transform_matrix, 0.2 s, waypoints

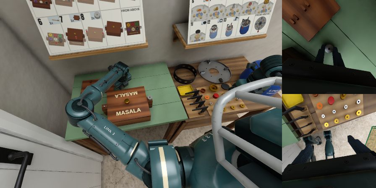R 320 -201 153, 0 0 -100, 0 -100 0, 110. L 536 380 18, 19 15 -97, 59 -80 0, 24. Base. Camera 33 263 686, 54 -1 -84, -6 -100 -3
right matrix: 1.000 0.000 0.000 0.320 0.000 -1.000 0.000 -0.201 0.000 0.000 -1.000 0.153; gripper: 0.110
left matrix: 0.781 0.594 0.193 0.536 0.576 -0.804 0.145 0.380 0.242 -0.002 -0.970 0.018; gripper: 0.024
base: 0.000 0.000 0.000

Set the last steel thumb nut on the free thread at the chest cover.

left matrix: 0.780 0.594 0.194 0.535 0.576 -0.804 0.145 0.382 0.242 -0.001 -0.970 0.028; gripper: 0.014
